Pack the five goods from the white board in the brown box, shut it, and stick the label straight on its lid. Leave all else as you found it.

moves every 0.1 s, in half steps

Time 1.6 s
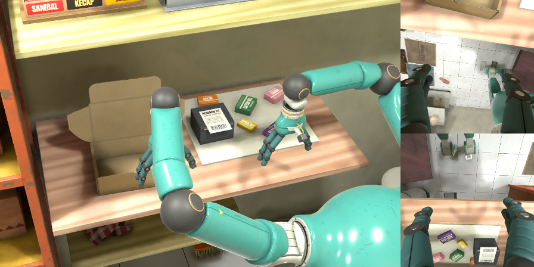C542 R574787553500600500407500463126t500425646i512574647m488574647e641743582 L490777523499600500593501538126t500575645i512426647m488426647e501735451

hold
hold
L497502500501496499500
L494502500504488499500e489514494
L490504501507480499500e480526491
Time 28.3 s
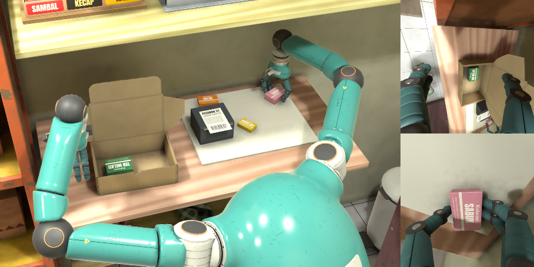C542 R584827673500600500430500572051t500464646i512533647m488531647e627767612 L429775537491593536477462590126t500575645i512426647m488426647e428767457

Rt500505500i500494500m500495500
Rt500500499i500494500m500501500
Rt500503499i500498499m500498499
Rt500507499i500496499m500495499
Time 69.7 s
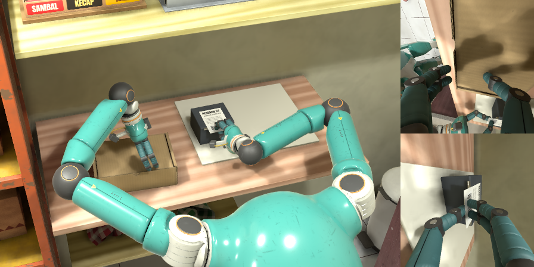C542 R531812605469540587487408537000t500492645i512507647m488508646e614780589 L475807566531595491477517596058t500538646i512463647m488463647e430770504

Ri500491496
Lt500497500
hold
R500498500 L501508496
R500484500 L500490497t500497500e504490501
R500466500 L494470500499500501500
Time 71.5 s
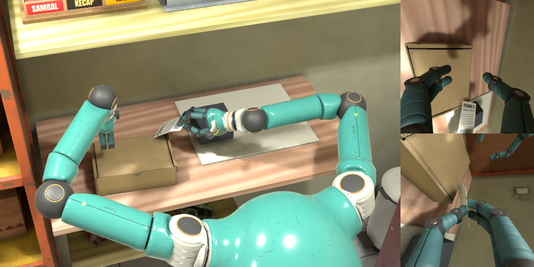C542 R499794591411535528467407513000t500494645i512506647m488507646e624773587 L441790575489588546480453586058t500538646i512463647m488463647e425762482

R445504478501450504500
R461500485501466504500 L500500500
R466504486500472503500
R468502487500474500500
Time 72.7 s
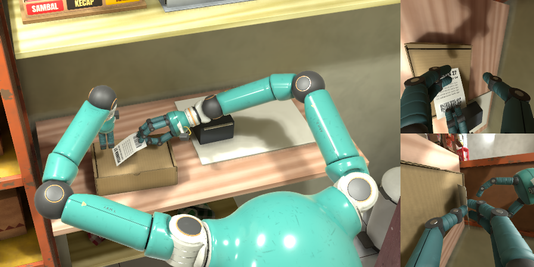C542 R470797578409531472470405492000t500494645i512506647m488507646e587746576 L441790575489588546480453586058t500538646i512463647m488463647e425762482

hold
R503512500502500490500 L513516507
R506522500506500480500 L525530514
R504522501507500473500 L530534516
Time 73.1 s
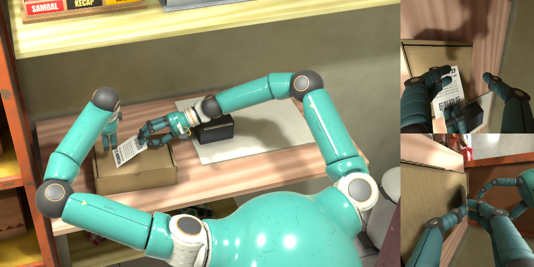C542 R471800578411538473464407490000t500494645i512506647m488507646e585743573 L444793577489588546480453586058t500538646i512463647m488463647e425763484

R506520503506500469500e461458454 L528534514
R504516501509502466500e458462451 L525532512
R504516501509502466500e457468450 L520528509
R503512500509500469500e458478454 L514526506
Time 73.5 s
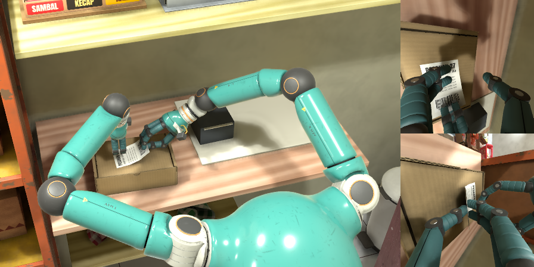C542 R472804578423559476442420485000t500494645i512506647m488507646e576735563 L449800580489588546480453586058t500538646i512463647m488463647e425765487

R501510501507500473500e465488464 L513526504
R501506501504500484500 L510522502
L507518501
L506518500
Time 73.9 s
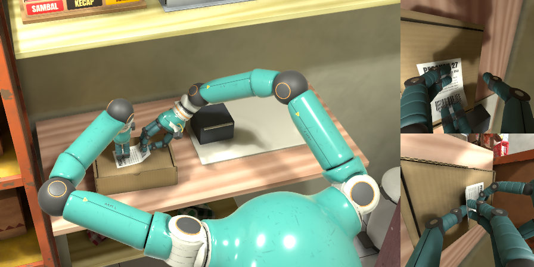C542 R472806578431569478433428482000t500494645i512506647m488507646e571734558 L451804580489588546480453586057t500538646i512463647m488464647e425767488

L504518501m500499500
Li500499500m500497501
L503514503m500496501
Li500497501m500494501
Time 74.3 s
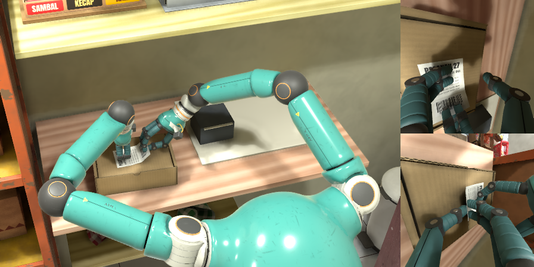C542 R472806578431569478433428482000t500494645i512506647m488507646e571734558 L452805580489588546480453586055t500538646i512466646m488467646e425767488

Li500496501
Rt500505498i500494498m500495498 Li500495501m500493501
Rt500502499i500498499m500498499 L500510503m500492501
Rt500499500i500501500m500501500 Li500494502m500491502
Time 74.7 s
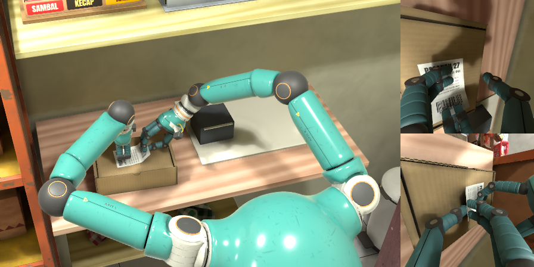C542 R472806578431569478433428482000t500493645i512507647m488507646e571734558 L452805580489588546480453586055t500538646i512465646m488466646e425767488

Rt500498500i500502500m500502500 Lm500491502
R501500501t500497500i500503500m500504500 L501510501i500494502m500490502
R514500506t500496500i500505500m500505500 Li500493501
R530496507t500487500i500513500m500512501e531492517 Lm500490501
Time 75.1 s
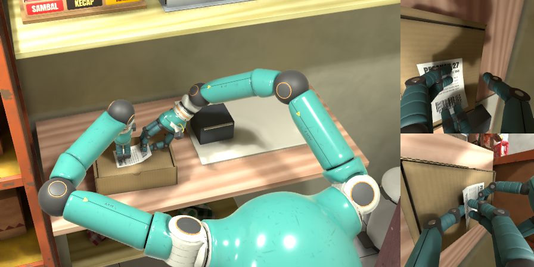C542 R473806578431569478433428482004t500489646i512509647m488511646e572733559 L452805580490588546480453586056t500538646i512464647m488465646e425767488

R545488512501500496500t500484499i500512499e545486520 Lm500489501
R561476516502500490500t500485498m500508500e554476512 Li500493501
R579454521504500479500t500489499e555458493 Lm500490501
R590436524507500470500i500502500e553450479 L497510500
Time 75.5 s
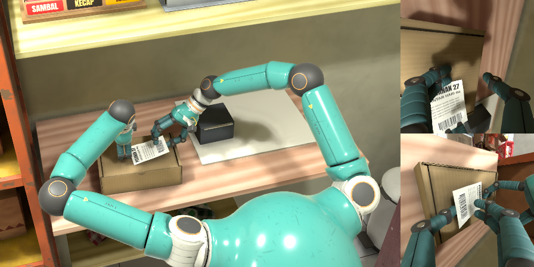C542 R486801581437575480428433481031t500473645i512521646m488521646e583728561 L453805581490588546479453586058t500538646i512463647m488463647e425767488

R579438521507502470500m500501500e544460482 L500498500
R556456515504502476500t500501500e531478492 L508488503
R528476509502500487500t500502500 L531490509i500497500
Rt500503500 L549502513i500503499m500503499
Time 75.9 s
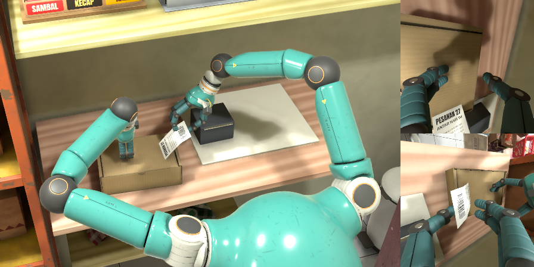C542 R499791584449584483418446479033t500471645i512521646m488521646e590722558 L456803581490588546479453586064t500538646i512458648m488455648e426767491

R501500501t500504500 L537514509i500504499m500507499
Rt500504500 L516518502i500504499m500507499
Rt500504500 L504516499m500505500
Rt500503501 L501510501
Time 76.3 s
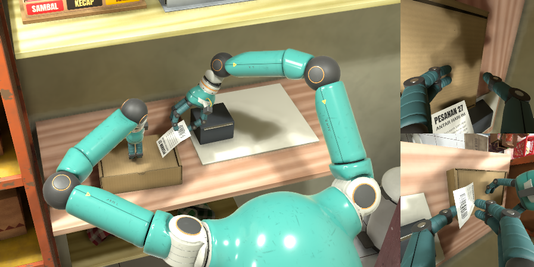C542 R499791584450585483418447479029t500476645i512521646m488521646e590722558 L461805582489588546480453586057t500538646i512464646m488464646e427767494

L503496506i500499501
L511484509
L532486510e511490523
L549500510m500499500e514492531
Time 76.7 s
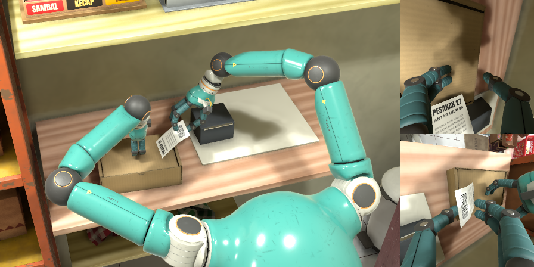C542 R499791585450585483418447479027t500478646i512521646m488521646e590722558 L464803584490588546479453586058t500538646i512463647m488464647e428766497

L538514507
L514520503
L501516499
L500506500
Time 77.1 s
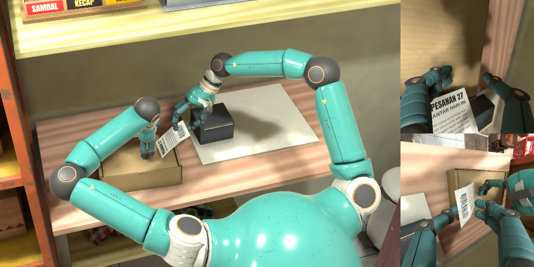C542 R499791584449585483418447479027t500478646i512521646m488521646e590722558 L469805584489588546480453586056t500538646i512465646m488465646e429767500

L496488501i500497501m500497501
L493464496
L486440474i500498500
L479426450
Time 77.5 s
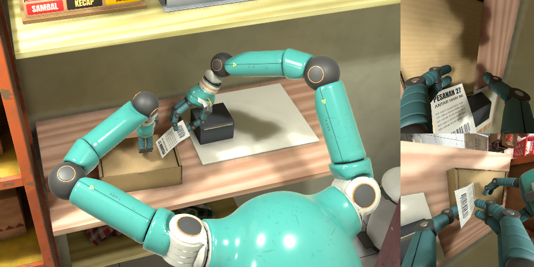C542 R499791585450585483418447479027t500478646i512521646m488521646e590722558 L468798582489588546480453586058t500538646i512463647m488463647e429764498

L474424433i500500499
L472428429
L477442442
Rt500499499 L485460459
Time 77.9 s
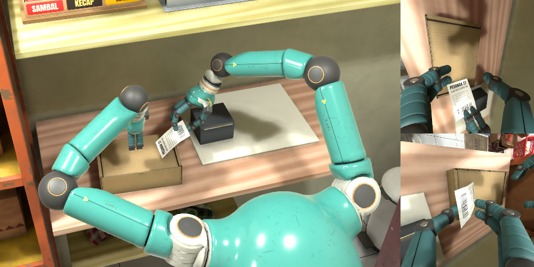C542 R499791585449585483418447479027t500478646i512521646m488521646e590722558 L462783568489588546480453586058t500538646i512463646m488463647e427759485

L493480479
Rt500499500 L497494494
hold
hold
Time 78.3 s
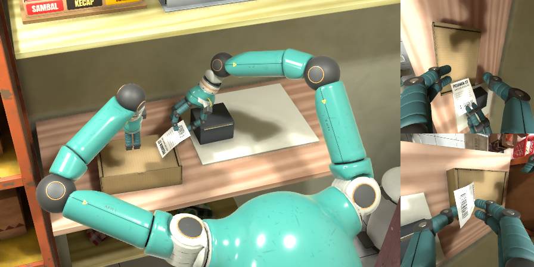C542 R499791585449585483418447479028t500477645i512521646m488521646e590722558 L461780565489588546480453586058t500538646i512463646m488463647e427758483

hold
L500500500
Rt500501500
R492496497 L487508507
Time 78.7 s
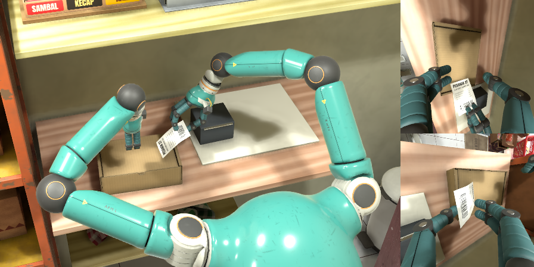C542 R499791585449585483418447479028t500477645i512521646m488521646e590722558 L461780565489588546480453586058t500538646i512463646m488463647e427758483

R475490494e486510503 L466522522
R460490491500502500500e479516507 L449532533
R455496491e473518507 L442534538
R452498491500504500500e469520505 L444532535500502500500
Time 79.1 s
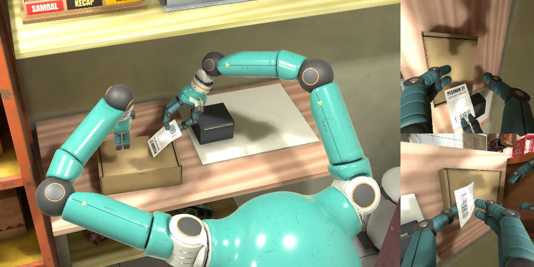C542 R491789583449585483418447480027t500477645i512521646m488521646e585725559 L452786571490588546480453586058t500538646i512463646m488463647e426761483

R451504490500506500500e466524505 L449532531
R451506490500506500500e466526505 L462524524
R451506490500506500500e465526504 L483510511
R451506490499506501500e462524498
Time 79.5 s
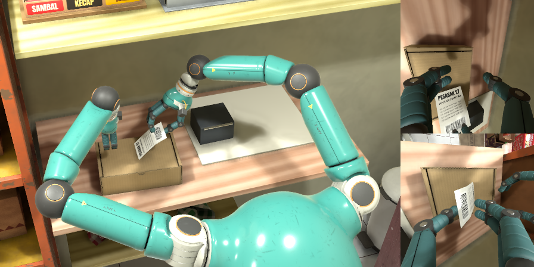C542 R480790581449585485417447484027t500477645i512521646m488521646e577731560 L443791576490589545480453586058t500538646i512463646m488463647e425763483

R452506488499506501500e458522491
R452506488500506500500
R453506490500506500500
R466504494
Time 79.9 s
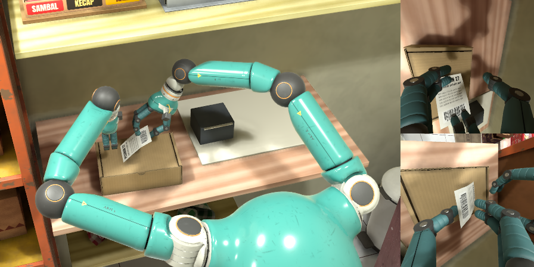C542 R470791578449585487416447488027t500477645i512521646m488521646e568736557 L444791576490588546480453586058t500538646i512463646m488463647e425763483

R484502498
R497500500t500499500
hold
hold
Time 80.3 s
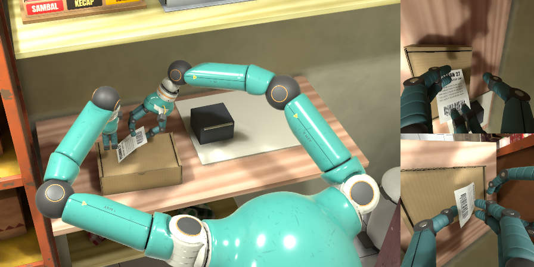C542 R468792578448585487416447488028t500477645i512521646m488521646e566737557 L444791576490588546480453586058t500538646i512463646m488463647e425763483

hold
hold
R501512501 L511512506e501496504
R503524500t500501500 L521522513
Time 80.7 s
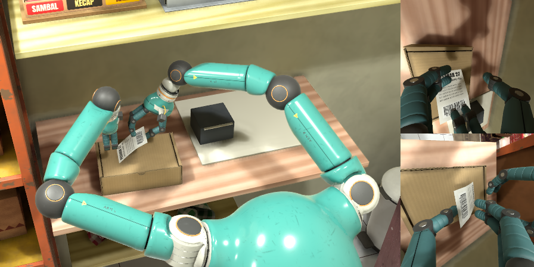C542 R468792578448585487416447488028t500477645i512521646m488521646e566737557 L444792576490588546480453586058t500538646i512463646m488463647e425763484

R507528501 L527526516
R513526504 L525528514
R513524504 L521524510
R513524502 L518522507
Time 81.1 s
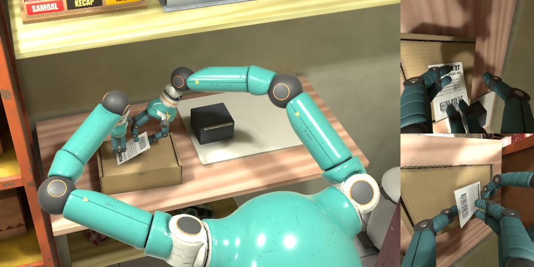C542 R470798579448585487416447488027t500477645i512521646m488521646e568737559 L450798580490588545480453586058t500538646i512463646m488463647e426764487

R510526502 L515522507
R508526503 L513522504
R507528501 L508522503
R506524500 L507518501
